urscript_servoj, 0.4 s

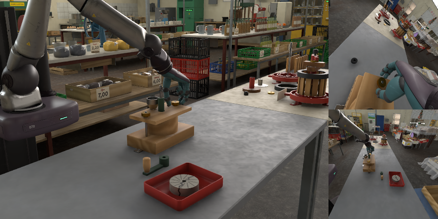R joints -14 30 31 99 13 24 -48, 424 383 127, 0 -2 -100, 26 96 -1, 38, tips 15 20 124, 23 74 125, 6 73 125, -10 40 66, -22 39 60. Torso joints 597. Base. Camera 1155 -554 446, -62 74 -28, 77 64 -1
servoj([-0.2458, 0.5273, 0.5447, 1.7358, 0.2331, 0.4275, -0.8364])
rq_move(154)
set_thumb([0.015, 0.020, 0.124])
set_index([0.023, 0.074, 0.125])
set_middle([0.006, 0.073, 0.125])
set_ring([-0.010, 0.040, 0.066])
set_little([-0.022, 0.039, 0.060])
set_torso([0.597])
set_base([0.000, 0.000, 0.0000])

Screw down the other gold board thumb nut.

servoj([-0.1196, 0.8773, 0.8346, 1.3175, 0.0437, 1.1342, -1.5804])
set_thumb([0.015, 0.021, 0.124])
set_little([-0.021, 0.039, 0.060])
set_base([0.000, 0.000, -0.0002])
